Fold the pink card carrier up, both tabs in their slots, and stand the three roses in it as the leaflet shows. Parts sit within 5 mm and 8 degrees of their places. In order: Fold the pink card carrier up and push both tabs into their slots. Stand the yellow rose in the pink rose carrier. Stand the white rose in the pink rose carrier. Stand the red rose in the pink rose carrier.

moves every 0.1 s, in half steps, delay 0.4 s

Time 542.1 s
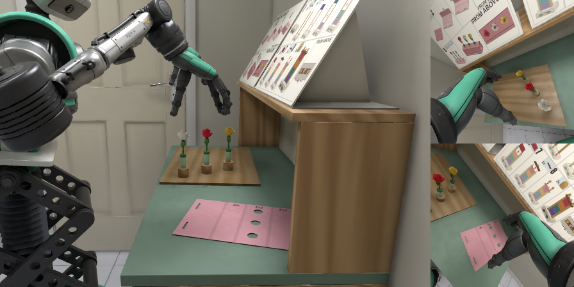C514 R492525438501600500592499538096t515488623i521606624m504606625r487607622l472604602e437514358 L479514523500600500408500461096t515512623i521394624m504394625r487393622l472396602e408488580

hold
Lm500502500
Li498500500m500519499r500511501l500502501
Li496500500m500544485r500542494l502524507
Li495500500m502556462r502564467l506554496
Lm502542456r503552448l507562468
Li498500500m502519468r502523455l504539454
Lr501503475
Lm500501494l500499484
Lm500500495r500500498
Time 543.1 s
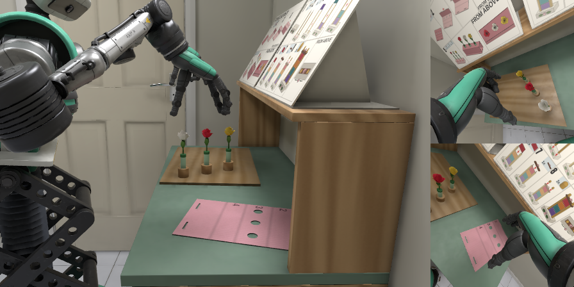C514 R492525438501600500592499538096t515488623i521606624m504606625r487607622l472604602e437514358 L479514523500600500408500461081t515512623i517394624m504438610r488436614l474422609e408488580

Rt507504501i500503499m500501500 Lr500500498l501501497
Rt537527501i501509496m500509499r500504499 Lr500500499l501500498
Rt558557487i503525486m500522495r499513495l497504497
Rt551582467i505531479m500539482r497528485l494509493
Rt511588453i505530475m500536479r495531480l490516486
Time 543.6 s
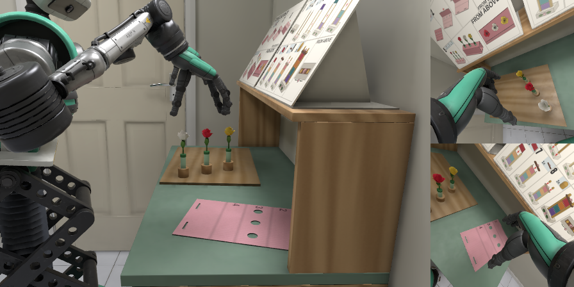C514 R492525438501600500592499538096t515488623i521606624m504606625r487607622l472604602e437514358 L479514523500600500408500461072t515512623i516394624m506457575r490460567l478461561e408488580

Rt486563463i503515485l491516485
Ri501504495m501508493r498509492l494508492
Rt491510493i500500499m501500499l497503496
Rt496502499i499482510m500489508r501495504l499500500
Rt501498502i498459510m500463516r502477513l501492504
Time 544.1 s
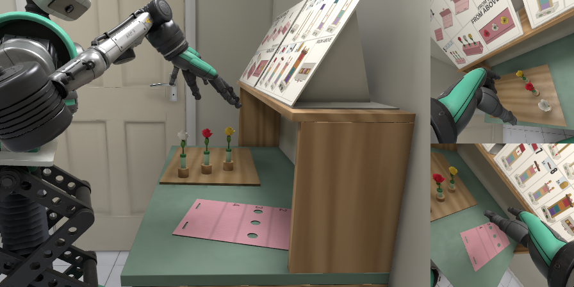C514 R492525438501600500592499538056t579569596i526637605m504644611r485633609l467611598e437514358 L479514523500600500408500461072t515512623i516394624m506457574r490460566l479461560e408488580

Rt502496504i497448502m500446510r503454512l504473508
Rt504495504i498461492m500449499r503449503l506458502
Rt504496502m500470494r502462494l505464496
Rt502498501i500494496
Rm500495497r500494497
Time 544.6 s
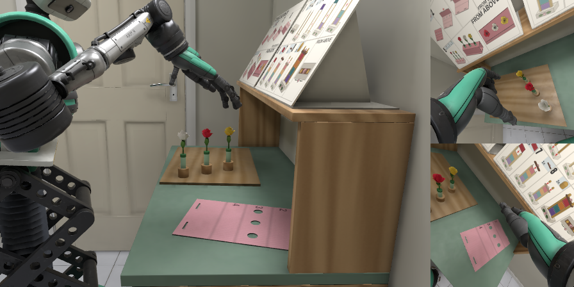C514 R492525438501600500592499538013t560601576i525620613m504638613r483634607l462616593e437514358 L479514523500600500408500461072t515512623i516394624m506457574r490460566l479461560e408488580

Rr500497497l501496497
Rr500498498 L498500499500502500500
L497504497501506502500
L494508492502516507500
L490514485503528513500e504520501
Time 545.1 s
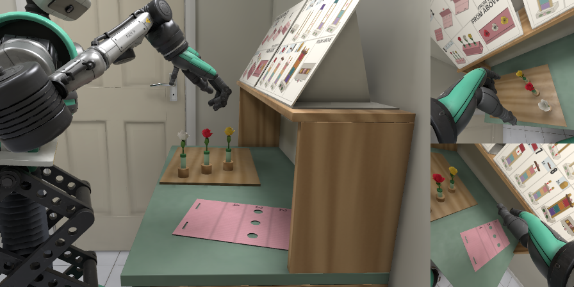C514 R492525438501600500592499538000t564596580i523581605m504586613r487580608l468571594e437514358 L479514523500600500408500461072t515512623i516394624m506457574r490460566l479461560e408488580

L485520479504538516500e506530500
L480526476504548518500e506534500
L476526473504556518500e504536501
L474526472502564515500e504542499
L475524470501572513500e502546499
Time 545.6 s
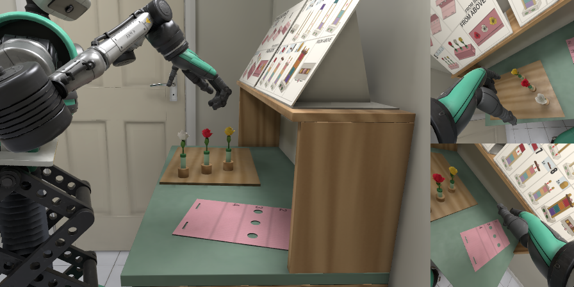C514 R492525438501600500592499538000t564596580i523581605m504584611r487578606l469568591e437514358 L478516520494600502403494476072t515512623i516394624m506457574r490460566l479461560e409490580

L474524472497576510500e501550498
L476520473495576505500e499550498
L478518475494576500500e497550497
L481516478491574495500e495550496
L485514479490568491500e493548496
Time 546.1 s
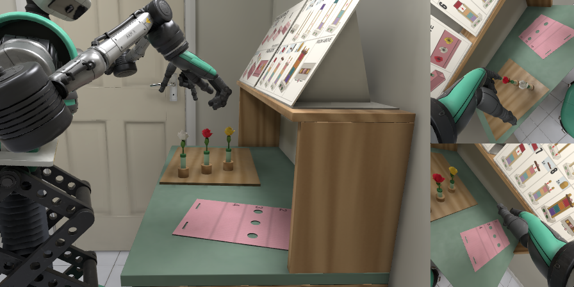C514 R492525438501600500592499538000t564596580i523581605m504584611r487578606l469568591e437514358 L471523513484598512407481532072t515512623i515394624m506457574r490460566l479461560e410501580

L488510482489562487500e493544496
L490506485487554486500e493538496
L493506488489546487500e493534496
L496504491491536487500e493526494
L498502493492526490500e495520496
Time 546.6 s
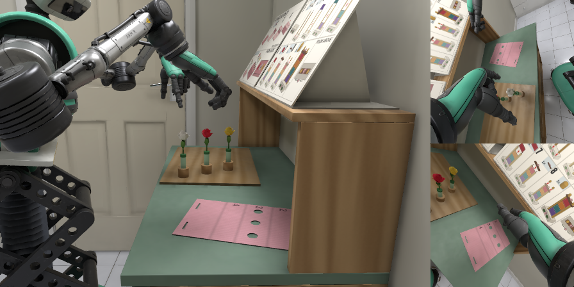C514 R492525438501600500592499538000t564596580i523581605m504584611r487578606l469568591e437514358 L466528507497599512447488584072t515512623i515394624m506457574r490460566l479461560e409514579

L497500495493516494500
L499500498497506497500
hold
hold
hold
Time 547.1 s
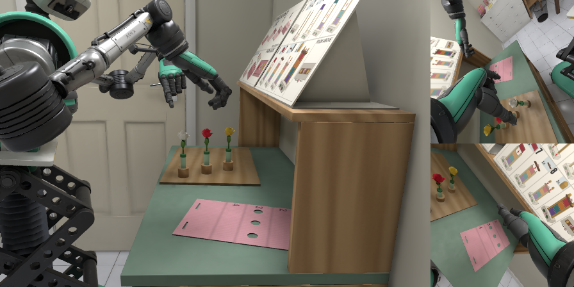C514 R492525438501600500592499538000t564596580i523581605m504584611r487578606l469568591e437514358 L466529504511599503477499597072t515512623i515394624m506457574r490460566l479461560e407522578

R496502505502498501500
R493510517507496504500e504516507
R489520534512492508500e509530513
R482526551516486511500e514540518
R474526565518482511500e520544526
R469522575518480509500e523546529
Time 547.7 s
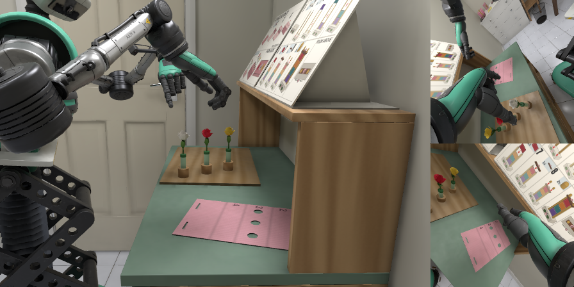C514 R491526438500600501592499539000t564596580i523581605m504584611r487578606l469568591e437514358 L466529504512599501480501598072t515512623i515394624m506457574r490460566l479461560e407522578

R468516572518480509500e523540531
R471510561514482508500e521532529
R479506540509488505500
R489502518
hold
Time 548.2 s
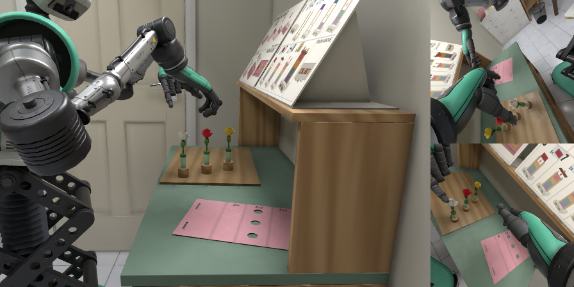C514 R486532453491599514586501550000t564596580i523581605m504584611r487578606l469568591e441524363 L466529504512599502480501598072t515512623i515394624m506457574r490460566l479461560e407522578

hold
hold
hold
B501498494
B503494481
B505489465
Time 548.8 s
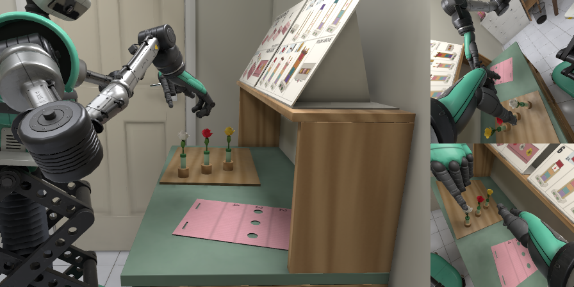C514 R481533462486597519581500558000t564596580i523581605m504584611r487578606l469568591e444528367 L466529504512599501480501598072t515512623i515394624m506457574r490460566l479461560e407522578

B506485451
B507481440
B508478433
B509477430
B508478430
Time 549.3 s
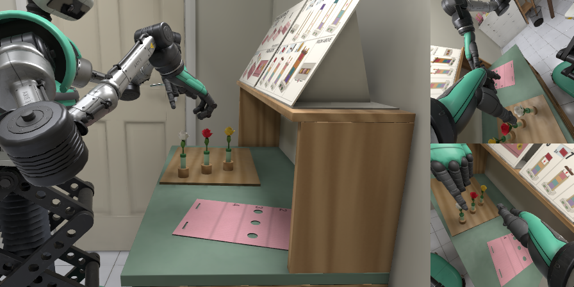C514 R482533455487597520585500553000t564596580i523581605m504584611r487578606l469568591e441528362 L469529497512599500485501599072t515512623i515394624m506457574r490460566l479461560e415522574

B508480435
B507482444
B506486455
B504491470
B502496486
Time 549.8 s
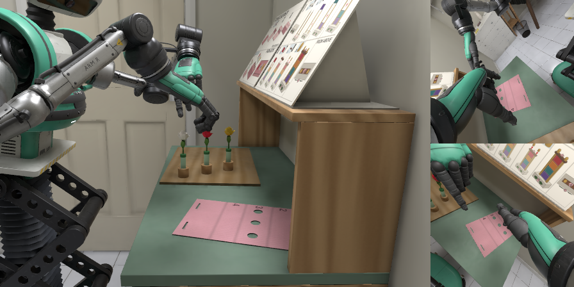C514 R483533414493597523596500529000t564596580i523581605m504584611r487578606l469568591e421528339 L482529459512599498512501599072t515512623i515394624m506457574r490460566l479461560e447522551

hold
hold
hold
hold
R518516503 Lt500498501i500502501
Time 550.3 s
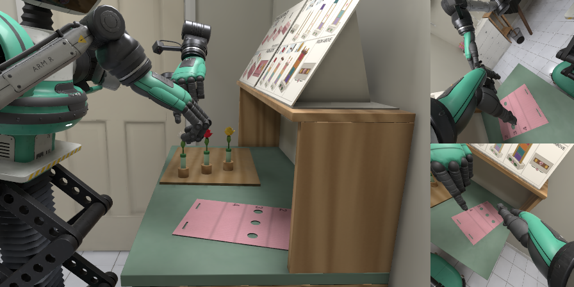C514 R480533397496597524598500518000t564596580i523581605m504584611r487578606l469568591e407528328 L484529442511599496523501597072t515512623i515394624m506457574r490460566l479461560e462522534

R537534510 L500504500t500493501i500507501
R558550516 L506524500t500488501i500511501
R569560519 L516548496t500486501i500512501
R576566519 L525574490i500513492
R578568519 L530590489i500513487
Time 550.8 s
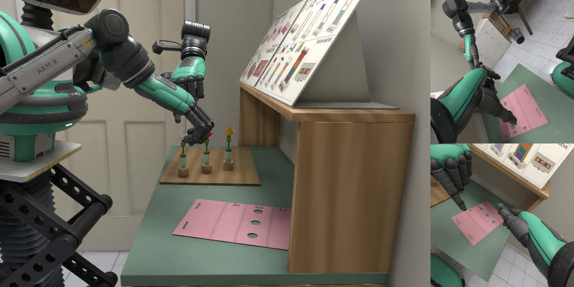C514 R481534398495597524598500518000t564596580i523581605m504584611r487578606l469568591e407528328 L484529442512599496523501597071t515512623i516395624m506457574r490460566l479461560e462522534

R578568519 L534598489t500499497i501512483
R575568521 L536596489t500496493i500503492
R575568521 L541594488t500490486i500502495
R578568519 L544594489t500489485i499499500
R578568519 L551592489t501490497i501506497m500500499r500500499l500500499
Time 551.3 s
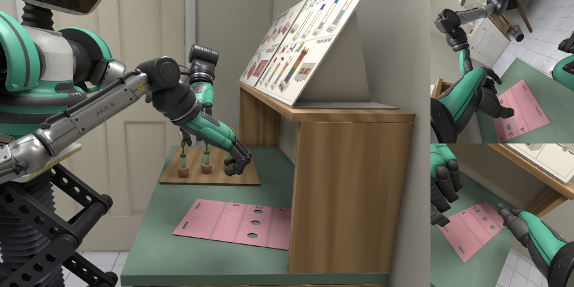C514 R502552403494597524598501518000t564596580i523581605m504584611r487578606l469568591e418537336 L490546440511599496523501597044t515496625i516418615m506457574r490460566l479461560e460529534

R576568519 L558586491t499505504i500501499m500500501r500500499l500500499
R575566521501500496500 L566578493t500500497r500501500l500500499
R575562521 L574570493t499497494i500502499m501500500r500500499
R571558521 L586552496501500498500t500488493i501508498m500500497r500500497l500500498
R565552522 L592534498t500500496i500499500m500500499r500500501l500500501
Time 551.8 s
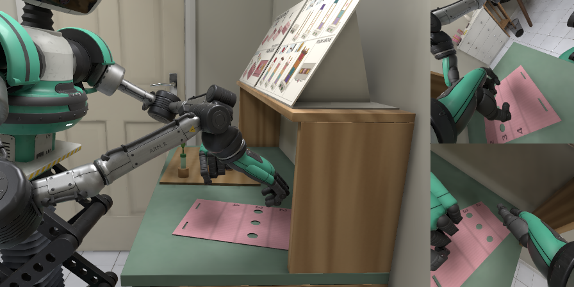C514 R522570408494597524598501518000t564596580i523581605m504584611r487578606l469568591e429545349 L502572438511599496523501597028t516483613i516424608m506457574r490460566l479461559e458537529

R553542519 L577520500m500500501
R540530513 L553510502t500505499r500500502
R523516506 L529500502
hold
hold
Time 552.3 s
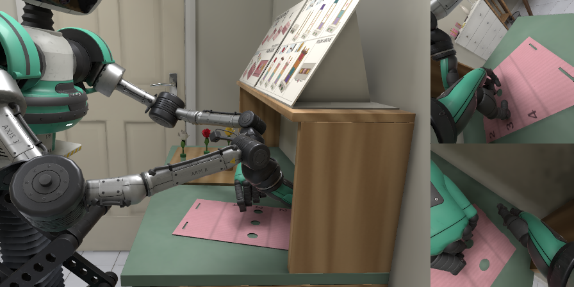C514 R541586414495597524598501519000t564596580i523581605m504584611r487578606l469568591e441547363 L524587437511599497523501597024t516480607i517426607m506457573r490460565l479461559e462537514

hold
hold
hold
hold
hold
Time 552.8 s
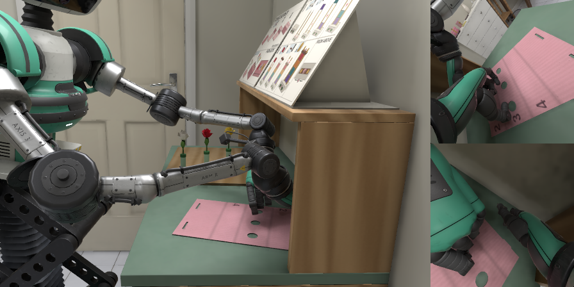C514 R545589415496597524598500518000t564596580i523581605m504584611r487578606l469568591e444547368 L529588437511599496523501597029t515484607i516422607m507457574r490460566l478461560e464534507

R500498500
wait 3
Le506486508
Le513472514
L500498500e515466514
Le515464514
Le515462512
L499500502e512462508
Le512462503
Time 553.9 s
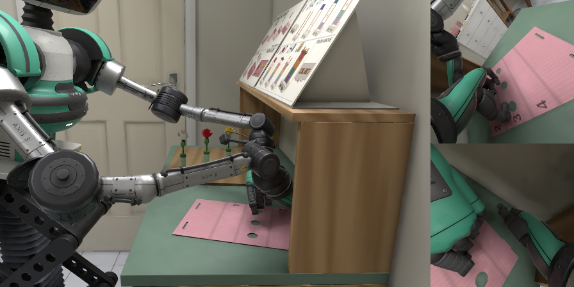C514 R545589415496597524598500518000t564596580i523581605m504584611r487578606l469568591e444547368 L529587437512599497523501597029t515484607i516422607m507457574r490460566l478461560e465531509

Le510462501
R498500499 Le511464499
Le509462496
Le508464492
L499498502e506470491
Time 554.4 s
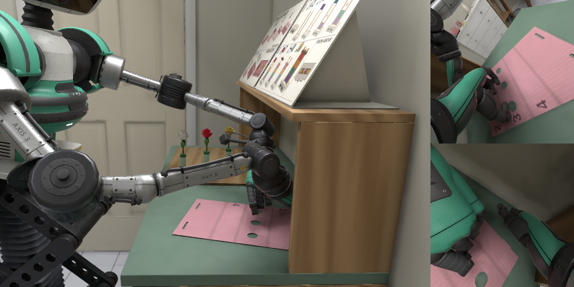C514 R545589415496597524598500518000t564596580i523581605m504584611r487578606l469568591e444546368 L529587437512599496523501597029t516484607i516422607m507457574r490460566l478461560e469521511

hold
hold
hold
hold
L500502500
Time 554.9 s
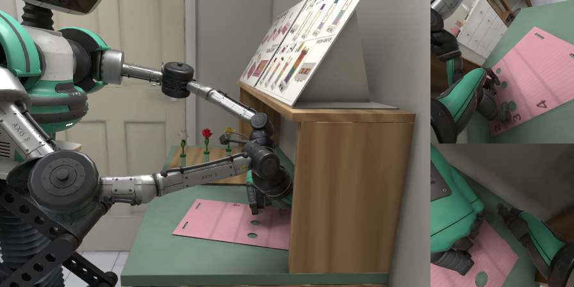C514 R545589415496597524598500518000t564596580i523581605m504584611r487578606l469568591e444547368 L529587437512599496523501597029t516484607i516422607m507457574r490460566l478461560e471512510

L501506498
L499510498
L499510498
L501510498
L501510498
L498510499
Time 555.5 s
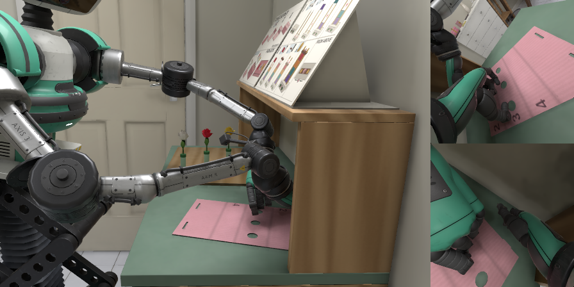C514 R545589415496597524598500518000t564596580i523581605m504584611r487578606l469568591e444547368 L529588437512599496523501597029t516484607i516422607m507457574r490460566l478461560e471512509

L500510500
L500510500
L498510499
L500510500
L500510500
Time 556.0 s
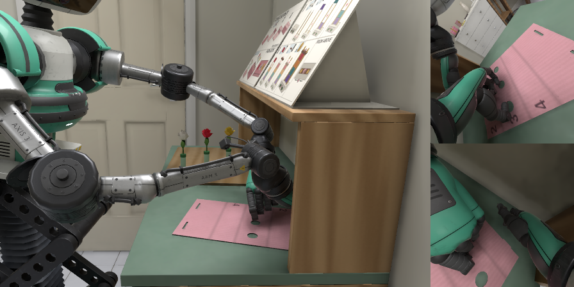C514 R545589415496597524598500518000t564596580i523581605m504584611r487578606l469568591e444547368 L529591436511599496523501597029t516484607i516422607m507457574r490460566l478461560e471514508

L500510500
L500498500
Lt501501500
L500500500
hold
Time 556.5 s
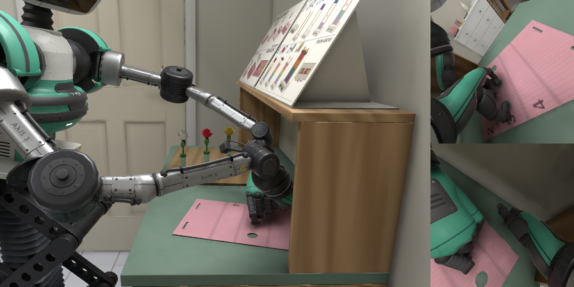C514 R545589415496597524598500518000t564596580i523581605m504584611r487578606l469568591e444547368 L529594436511599496523501597029t515484607i516423607m507457574r490460566l478461560e470516507

hold
hold
Lt500495500i500505501
hold
L500502500
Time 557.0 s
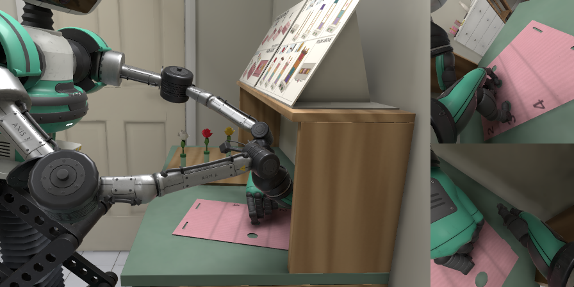C514 R545589415496597524598500518000t564596580i523581605m504584611r487578606l469568591e444547368 L529593436512599496523501597030t516484607i516422607m507457574r490460566l478461560e470516507

Lt501497499i501505500
Li501505500
Lt501498500i501505500
Lt499502500i500501500
Lt499499499i500503499m500500498r500499499l500500499
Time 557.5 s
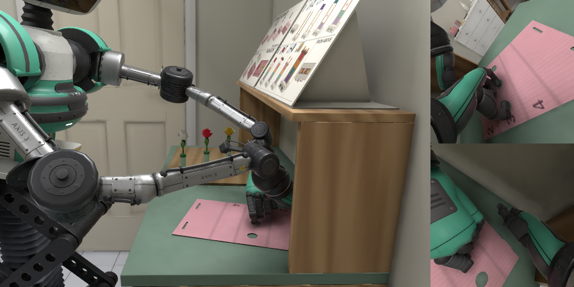C514 R545589415496597524598500518000t564596580i523581605m504584611r487578606l469568591e444547368 L529593436512599496523501597023t516480607i516427608m507457574r490460566l478461560e470516507

Lt500496499i501505498m500500497r500500497l501500497
Lm500500497
Lt501495499i501506499m500500497r500500497l501499497
Lt500495499m500500497r500500497l501500497
Lm500500497r500500497
Lm500500497r500500497l500500498
hold
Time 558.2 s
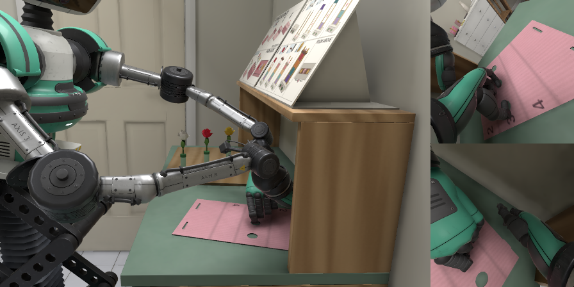C514 R545589415496597524598500518000t564596580i523581605m504584611r487578606l469568591e444547368 L529593436512599496523501597021t517479607i517429607m507457572r490460564l479461557e470516507

R502502499 L500498500501498498500t500495498m500500497r500499497l500500498
R507506498 L500492500502498494500
R509506498 L500482500501496490500t500496498m500500497l500499498
L498478501499490487500t500498499i500504499m500499498r499499499
L498474501497484487500t500499499m500499500r499498500l500499500
